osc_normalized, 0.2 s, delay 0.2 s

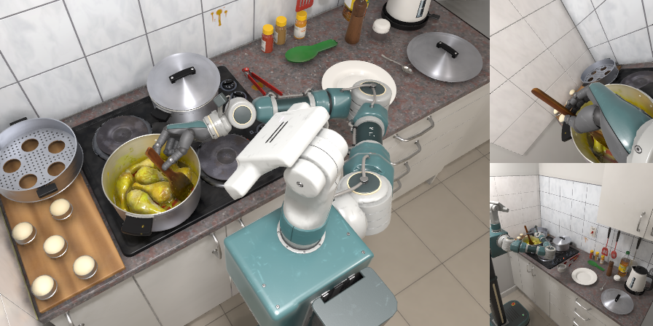R 429 103 230, -48 83 -30, 86 50 0, 2, tips 14 39 124, 24 56 125, 6 55 125, -10 43 56, -22 42 51. Base. Camera -182 248 1084, 49 -30 -82, -52 -85 -1

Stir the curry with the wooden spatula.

[-0.039, 0.089, 0.004, 0.000, 0.000, 0.000, 1.00, 0.000, 0.000, 0.000, 0.000, 0.000, 0.000, 0.000, 0.000, 0.000, 0.000, 0.000, 0.000, 0.000, 0.000, 0.000, 0.000, 0.000, 0.000]
